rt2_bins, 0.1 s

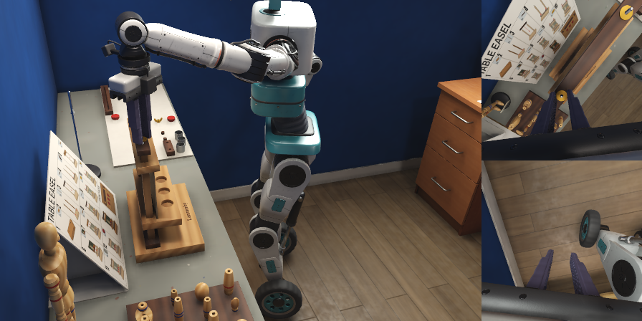R 20 -341 467, 0 0 -100, 0 100 0, 36. L 391 643 1169, 0 0 -100, -44 -90 0, 23. Base. Camera 127 1608 1728, 2 -84 -54, -100 -4 3

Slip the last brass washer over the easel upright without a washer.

0 128 128 128 128 128 128 183 128 128 126 128 128 128 254 128 128 128
